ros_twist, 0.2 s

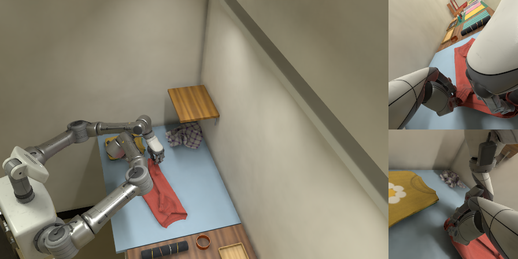R 633 162 869, 1 4 -100, 100 -8 0, 0, tips 19 49 131, 25 63 135, 6 60 134, -12 58 131. L 744 124 868, 1 3 -100, -18 98 3, 0, tips 18 -48 131, 25 -64 135, 7 -64 135, -11 -58 132. Base. Camera -38 -1057 2435, 49 55 -68, 79 -61 7

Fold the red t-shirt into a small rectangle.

right_twist: {linear: {x: -0.006, y: -0.057, z: 0.081}, angular: {x: 0.07, y: 0.00, z: 0.01}}
right_gripper: {position: 0.000}
right_thumb: {thumb_x: 0.000, thumb_y: 0.000, thumb_z: 0.000}
right_index: {index_x: 0.001, index_y: -0.007, index_z: -0.004}
right_middle: {middle_x: 0.000, middle_y: 0.000, middle_z: 0.000}
right_ring: {ring_x: 0.000, ring_y: 0.000, ring_z: 0.000}
left_twist: {linear: {x: -0.010, y: -0.047, z: 0.082}, angular: {x: 0.10, y: -0.03, z: 0.05}}
left_gripper: {position: 0.000}
left_thumb: {thumb_x: 0.000, thumb_y: 0.000, thumb_z: 0.000}
left_index: {index_x: 0.000, index_y: 0.000, index_z: 0.000}
left_middle: {middle_x: 0.000, middle_y: 0.000, middle_z: 0.000}
left_ring: {ring_x: 0.000, ring_y: 0.000, ring_z: 0.000}
cmd_vel: {linear: {x: 0.000, y: 0.000}, angular: {z: 0.00}}
